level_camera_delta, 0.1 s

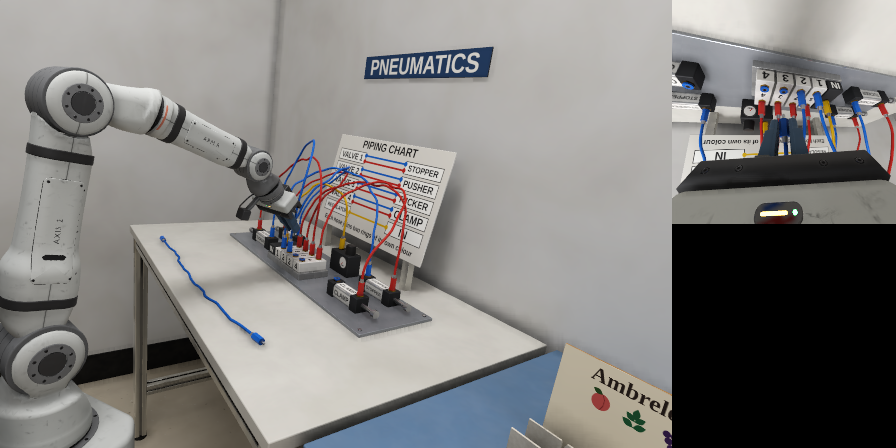R -82 280 1074, 41 74 54, -79 -1 61, 13. Base. Camera 1240, 3 24 97, 99 -11 0

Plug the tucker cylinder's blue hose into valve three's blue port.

R506527512500500500487 B500500500
